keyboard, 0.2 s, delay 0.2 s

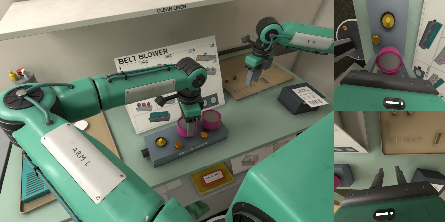R 336 490 663, 0 100 -1, 83 0 56, 34. L 50 510 448, -1 100 0, -19 0 98, 67. Base. Camera 610, -3 70 71, 100 4 0

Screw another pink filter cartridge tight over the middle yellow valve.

L> f1 x5
